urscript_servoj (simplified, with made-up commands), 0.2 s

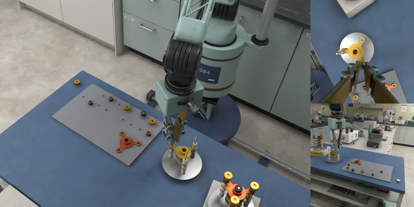R joints -1 33 93 -1 55 -42, 829 12 1002, 0 -1 -100, 69 -72 0, 13. Torso joints 27. Base. Camera 1555 172 1939, -66 -21 -73, -34 94 4
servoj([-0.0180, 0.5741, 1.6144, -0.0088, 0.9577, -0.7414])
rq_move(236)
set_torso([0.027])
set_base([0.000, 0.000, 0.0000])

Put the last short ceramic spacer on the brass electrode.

servoj([-0.0153, 0.5892, 1.6342, -0.0042, 0.9217, -0.7474])
rq_move(255)
set_base([0.000, 0.000, -0.0003])
